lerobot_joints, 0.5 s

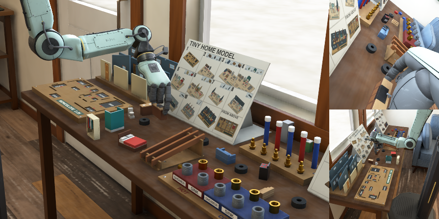R joints 4 4 91 -38 -94 88, 494 -160 63, 0 -2 -100, -10 -99 2, 42, tips 19 14 149, 19 98 150, 8 53 76, -14 51 67. Torso joints 788. Base. Camera -434 -1650 721, 50 79 -36, 85 -53 2
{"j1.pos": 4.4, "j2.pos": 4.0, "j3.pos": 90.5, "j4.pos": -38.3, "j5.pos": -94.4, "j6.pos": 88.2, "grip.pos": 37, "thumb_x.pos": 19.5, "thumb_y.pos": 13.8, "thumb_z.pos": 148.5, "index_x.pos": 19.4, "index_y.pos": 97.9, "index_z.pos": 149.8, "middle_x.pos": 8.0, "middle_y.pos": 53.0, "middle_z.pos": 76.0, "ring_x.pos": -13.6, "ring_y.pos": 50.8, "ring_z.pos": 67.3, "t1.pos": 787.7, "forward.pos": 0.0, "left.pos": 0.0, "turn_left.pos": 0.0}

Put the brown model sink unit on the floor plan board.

{"j1.pos": -3.5, "j2.pos": -3.6, "j3.pos": 100.2, "j4.pos": -37.2, "j5.pos": -87.6, "j6.pos": 76.2, "grip.pos": 24, "thumb_x.pos": 19.6, "thumb_y.pos": 24.5, "thumb_z.pos": 147.8, "index_x.pos": 20.4, "index_y.pos": 87.7, "index_z.pos": 149.1, "middle_x.pos": 8.0, "middle_y.pos": 53.0, "middle_z.pos": 75.9, "ring_x.pos": -13.6, "ring_y.pos": 50.5, "ring_z.pos": 67.9, "t1.pos": 787.7, "forward.pos": 0.0, "left.pos": 0.0, "turn_left.pos": 0.0}
